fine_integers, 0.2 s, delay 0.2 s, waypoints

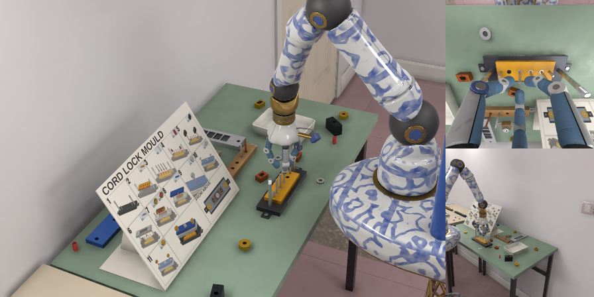R 405 -46 86, 1 0 -100, 49 87 1, 21, tips 0 -19 146, 16 9 146, -16 9 147. Base. Camera -198 1341 1209, 41 -71 -57, -88 -46 -5
40484,-4619,8598,7999,30290,84,2075,0,-1898,14638,1560,906,14643,-1566,908,14674,0,0,0

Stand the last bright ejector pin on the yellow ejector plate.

46795,-7322,11629,8012,30307,134,2151,0,-1951,14638,1534,878,14642,-1628,931,14676,-56,56,-1
